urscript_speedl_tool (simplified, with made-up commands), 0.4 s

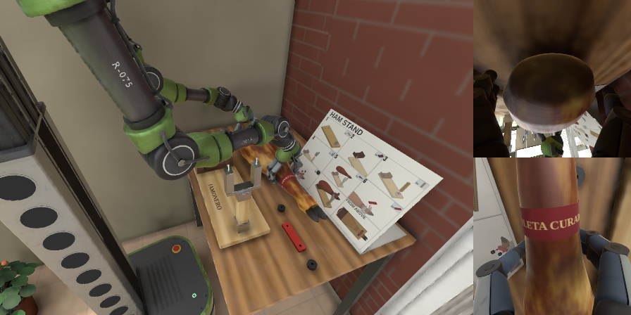R 175 574 629, -3 100 0, -94 -3 -34, 66, tips 0 -40 145, 12 40 147, -12 45 146. L 73 578 905, 36 82 -45, 92 -22 34, 126, tips 0 87 138, 12 -87 139, -12 -87 138. Base. Camera 646, 0 61 79, 100 0 0

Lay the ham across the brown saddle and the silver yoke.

right: speedl(in_tool([0.000, 0.000, 0.000, 0.00, 0.00, 0.00]), a=5)
right: rq_move(152)
right: set_thumb([0.000, 0.000, 0.000])
right: set_index([0.000, 0.000, 0.000])
right: set_middle([0.000, 0.000, 0.000])
left: speedl(in_tool([0.001, 0.001, 0.002, 0.00, 0.00, 0.00]), a=5)
left: rq_move(0)
left: set_thumb([0.000, -0.023, 0.009])
left: set_index([0.000, 0.038, 0.011])
left: set_middle([0.000, 0.002, 0.003])
set_base([0.000, 0.000, 0.000])
